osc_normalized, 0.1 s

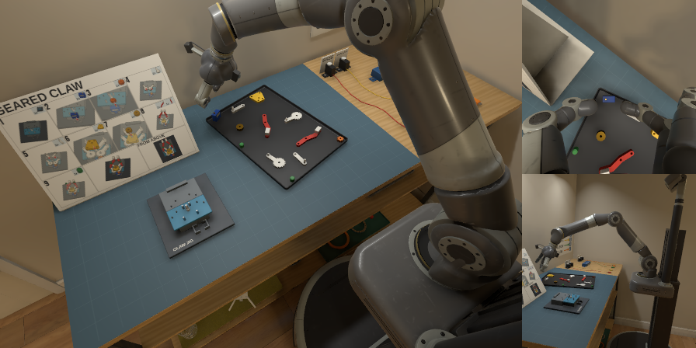R 785 203 910, 36 18 -91, 56 -82 6, 35, tips 0 -31 158, 30 122 159, 0 28 160, -30 122 159. Base. Camera 53 415 1474, 53 -27 -80, -50 -87 -4

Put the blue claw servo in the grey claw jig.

[0.005, -0.010, -0.002, -0.037, 0.050, 0.000, 0.54, 0.000, 0.000, 0.000, 0.000, 0.000, 0.000, 0.000, 0.000, 0.000, 0.000, 0.000, 0.000, 0.000, 0.000, 0.000]
